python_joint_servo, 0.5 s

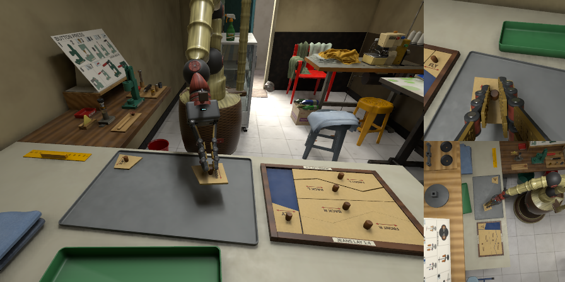R joints 18 -17 67 85 89 12 79, 661 -147 112, 71 -2 -70, -2 -100 0, 13. Torso joints 114. Camera 1080 -238 470, -81 19 -55, 23 97 -1
arm.servo_j([0.321, -0.298, 1.167, 1.491, 1.549, 0.211, 1.380])
arm.gripper.move(0.013)
torso.move(0.114)

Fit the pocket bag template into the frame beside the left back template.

arm.servo_j([0.330, -0.209, 1.088, 1.490, 1.357, 0.493, 1.279])
arm.gripper.move(0.000)
